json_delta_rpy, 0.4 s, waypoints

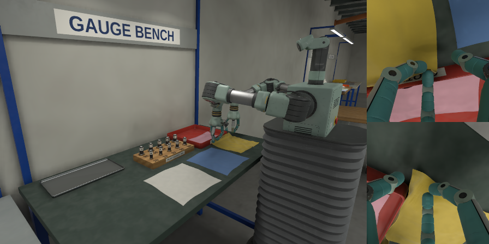R 533 -183 905, 1 -1 -100, -100 0 -1, 29, tips 0 -47 147, 9 5 147, -9 5 147. L 531 35 905, 0 -1 -100, -27 96 -1, 29, tips 0 47 146, 9 -5 147, -9 -5 147. Base. Camera -192 1156 1372, 64 -72 -26, -75 -67 0

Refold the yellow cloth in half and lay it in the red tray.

{"right": {"position": {"x": -0.3, "y": 0.1, "z": 3.7}, "thumb": {"thumb_x": 0.0, "thumb_y": -0.6, "thumb_z": 0.0}, "index": {"index_x": 0.3, "index_y": -0.5, "index_z": -0.3}, "middle": {"middle_x": 0.7, "middle_y": -0.6, "middle_z": 0.1}}, "left": {"position": {"x": -3.6, "y": -0.3, "z": 15.1}, "rotation": {"roll": 0.1, "pitch": 0.1, "yaw": -4.8}, "thumb": {"thumb_x": 0.0, "thumb_y": -0.6, "thumb_z": 0.2}, "index": {"index_x": 0.0, "index_y": 0.1, "index_z": 0.2}, "middle": {"middle_x": 0.5, "middle_y": 0.0, "middle_z": 0.4}}}
